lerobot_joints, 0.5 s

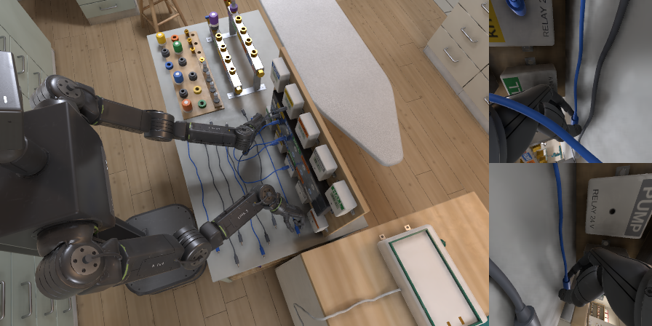R joints 35 1 -34 48 -39 -67 27, 626 -221 10, -1 -75 -67, 100 -1 0, 12, tips 12 22 104, 13 57 105, 5 37 63, -8 34 55, -18 33 50. L joints 34 4 -30 50 -40 -65 24, 627 252 10, -2 75 -67, -100 -3 0, 9, tips 12 -24 105, 12 -55 105, 5 -36 63, -8 -34 56, -18 -33 50. Torso joints 846. Base. Camera 381 -348 1046, 13 38 -92, 95 -31 0
{"right_j1.pos": 35.4, "right_j2.pos": 1.5, "right_j3.pos": -33.8, "right_j4.pos": 48.4, "right_j5.pos": -39.4, "right_j6.pos": -66.7, "right_j7.pos": 26.9, "right_grip.pos": 15, "right_thumb_x.pos": 12.2, "right_thumb_y.pos": 21.8, "right_thumb_z.pos": 104.2, "right_index_x.pos": 12.5, "right_index_y.pos": 56.6, "right_index_z.pos": 105.5, "right_middle_x.pos": 5.2, "right_middle_y.pos": 36.6, "right_middle_z.pos": 62.5, "right_ring_x.pos": -8.2, "right_ring_y.pos": 33.9, "right_ring_z.pos": 55.3, "right_little_x.pos": -18.2, "right_little_y.pos": 32.6, "right_little_z.pos": 49.5, "left_j1.pos": 34.1, "left_j2.pos": 3.6, "left_j3.pos": -29.7, "left_j4.pos": 50.2, "left_j5.pos": -40.1, "left_j6.pos": -64.7, "left_j7.pos": 24.5, "left_grip.pos": 11, "left_thumb_x.pos": 11.7, "left_thumb_y.pos": -23.9, "left_thumb_z.pos": 104.8, "left_index_x.pos": 12.5, "left_index_y.pos": -55.0, "left_index_z.pos": 105.2, "left_middle_x.pos": 5.3, "left_middle_y.pos": -36.4, "left_middle_z.pos": 62.5, "left_ring_x.pos": -8.2, "left_ring_y.pos": -33.6, "left_ring_z.pos": 55.6, "left_little_x.pos": -17.8, "left_little_y.pos": -32.8, "left_little_z.pos": 49.8, "t1.pos": 846.3, "forward.pos": 0.0, "left.pos": 0.0, "turn_left.pos": 0.0}

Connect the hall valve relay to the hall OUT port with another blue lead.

{"right_j1.pos": 35.9, "right_j2.pos": 1.1, "right_j3.pos": -34.1, "right_j4.pos": 47.1, "right_j5.pos": -39.8, "right_j6.pos": -66.5, "right_j7.pos": 27.3, "right_grip.pos": 5, "right_thumb_x.pos": 12.5, "right_thumb_y.pos": 27.0, "right_thumb_z.pos": 104.3, "right_index_x.pos": 13.3, "right_index_y.pos": 48.8, "right_index_z.pos": 105.3, "right_middle_x.pos": 5.0, "right_middle_y.pos": 36.8, "right_middle_z.pos": 61.9, "right_ring_x.pos": -8.2, "right_ring_y.pos": 33.9, "right_ring_z.pos": 55.3, "right_little_x.pos": -18.2, "right_little_y.pos": 32.9, "right_little_z.pos": 49.0, "left_j1.pos": 34.2, "left_j2.pos": 3.5, "left_j3.pos": -29.9, "left_j4.pos": 49.7, "left_j5.pos": -40.4, "left_j6.pos": -64.6, "left_j7.pos": 24.8, "left_grip.pos": 0, "left_thumb_x.pos": 12.9, "left_thumb_y.pos": -31.7, "left_thumb_z.pos": 104.9, "left_index_x.pos": 13.6, "left_index_y.pos": -48.7, "left_index_z.pos": 105.5, "left_middle_x.pos": 5.1, "left_middle_y.pos": -36.5, "left_middle_z.pos": 62.5, "left_ring_x.pos": -8.2, "left_ring_y.pos": -33.7, "left_ring_z.pos": 55.8, "left_little_x.pos": -17.6, "left_little_y.pos": -32.8, "left_little_z.pos": 50.2, "t1.pos": 846.0, "forward.pos": -0.2, "left.pos": 0.0, "turn_left.pos": 0.0}
